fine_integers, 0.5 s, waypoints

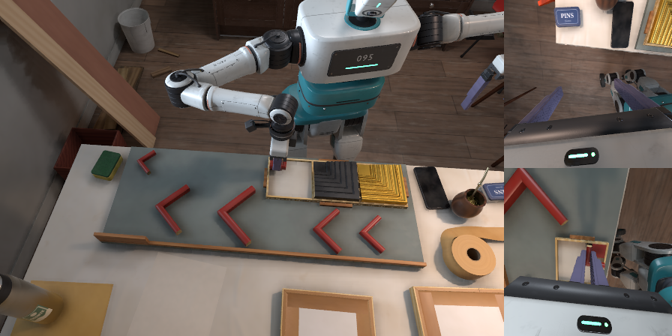R 323 -282 79, 0 -1 -100, -96 29 0, 11. L 292 365 211, 0 0 -100, 0 -100 0, 128. Base. Camera 871 -448 975, -52 8 -85, 16 99 -1
32265,-28183,7868,18675,-25155,51,1119,29161,36488,21149,-31413,-7,1,12800,0,0,0

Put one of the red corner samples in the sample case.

32292,-27729,7512,19211,-24813,-22,891,29128,36464,21178,-31415,-12,-36,12800,-66,5,-4
